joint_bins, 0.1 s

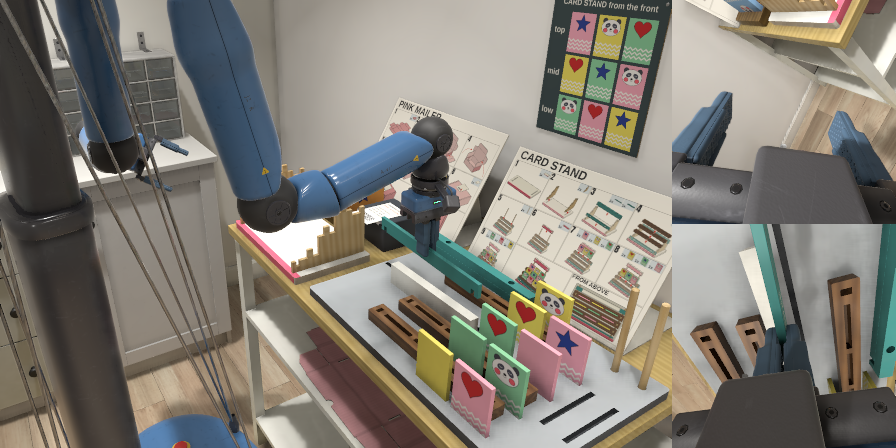R joints 14 6 102 0 -106 -90, 460 -311 129, 2 -1 -100, 97 -24 2, 7. L joints 79 -7 95 57 -109 -166, 300 412 130, 71 -49 -50, -63 -14 -77, 94. Torso joints 768. Base. Camera -318 -932 666, 59 67 -44, 75 -66 -1

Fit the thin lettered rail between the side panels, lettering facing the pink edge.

126 124 138 128 123 145 0 128 128 128 128 128 128 255 128 128 128 128
